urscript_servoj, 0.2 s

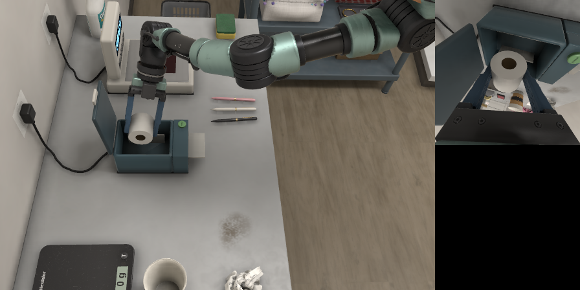R joints 28 81 111 67 118 86 28, 422 -389 123, 49 22 -84, -69 69 -22, 59. Torso joints 782. Camera 792 158 1008, -44 -35 -83, -68 73 5
servoj([0.4884, 1.4105, 1.9335, 1.1727, 2.0635, 1.5001, 0.4917])
rq_move(67)
set_torso([0.782])

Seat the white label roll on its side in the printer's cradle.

servoj([0.5132, 1.3676, 1.9532, 1.1140, 2.0820, 1.4594, 0.4933])
rq_move(99)
